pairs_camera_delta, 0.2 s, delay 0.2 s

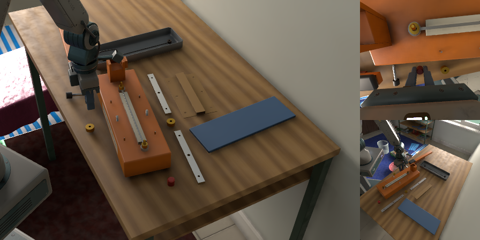R -251 -49 1326, -4 73 68, 32 65 -69, 17. Base. Camera 909, 4 -74 -68

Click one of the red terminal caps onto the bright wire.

position x=+39 y=-55 z=-33 rotation rx=-0.1 ry=-0.1 rz=-0.1 grip=-17 | base forward=+0 left=+0 turn_left=+0.0
